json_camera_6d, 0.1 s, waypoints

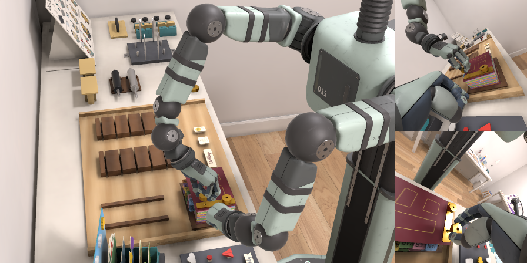R 18 163 1408, 0 80 60, 95 19 -25, 19, tips 12 23 105, 20 54 105, 5 55 106, -8 35 51. L 63 229 1334, 4 51 86, 68 62 -40, 0, tips 18 -37 68, 15 -39 104, 5 -36 63, -8 -34 56. Base. Camera 1087, 1 -80 -60
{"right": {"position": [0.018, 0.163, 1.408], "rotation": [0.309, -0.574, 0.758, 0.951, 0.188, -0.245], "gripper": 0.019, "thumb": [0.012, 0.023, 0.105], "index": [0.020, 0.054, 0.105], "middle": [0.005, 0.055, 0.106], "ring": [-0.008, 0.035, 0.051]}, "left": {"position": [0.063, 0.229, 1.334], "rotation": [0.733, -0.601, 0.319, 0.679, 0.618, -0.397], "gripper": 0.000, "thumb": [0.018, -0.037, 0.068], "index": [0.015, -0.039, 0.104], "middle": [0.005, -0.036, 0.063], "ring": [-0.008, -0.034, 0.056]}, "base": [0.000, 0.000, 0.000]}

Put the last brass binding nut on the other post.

{"right": {"position": [0.019, 0.170, 1.412], "rotation": [0.309, -0.574, 0.758, 0.951, 0.188, -0.245], "gripper": 0.004, "thumb": [0.012, 0.028, 0.104], "index": [0.020, 0.052, 0.105], "middle": [0.005, 0.050, 0.104], "ring": [-0.008, 0.035, 0.050]}, "left": {"position": [0.063, 0.229, 1.334], "rotation": [0.737, -0.599, 0.313, 0.674, 0.620, -0.401], "gripper": 0.000, "thumb": [0.019, -0.037, 0.068], "index": [0.015, -0.040, 0.104], "middle": [0.005, -0.036, 0.063], "ring": [-0.008, -0.034, 0.056]}, "base": [0.000, 0.000, -0.001]}
